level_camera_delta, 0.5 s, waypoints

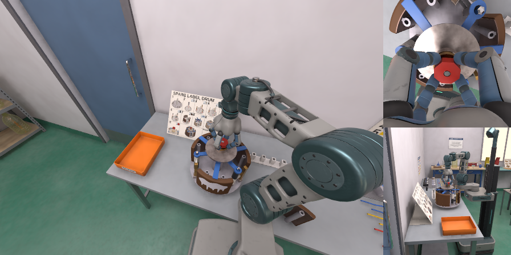R 137 483 389, 0 100 0, 79 0 -61, 41, tips 0 -29 158, 29 0 158, 0 31 158, -31 0 158. Base. Camera 740, 0 71 70, 100 0 0

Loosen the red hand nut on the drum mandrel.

R500500500501465500483t500516491i473500485m500471484r529500484 B500500500
